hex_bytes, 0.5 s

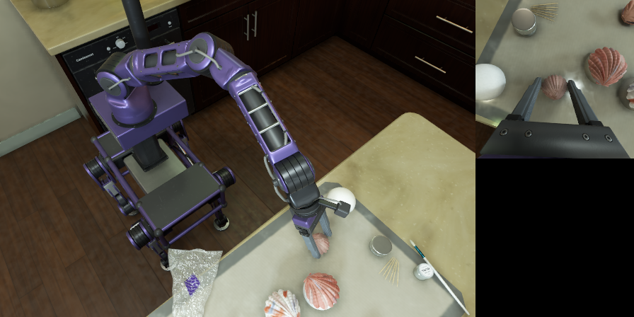R 194 733 270, 37 89 -25, -56 0 -83, 55. Camera 1666, -1 81 58, 100 2 0

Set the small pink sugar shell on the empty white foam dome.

98460F58A80380080356E
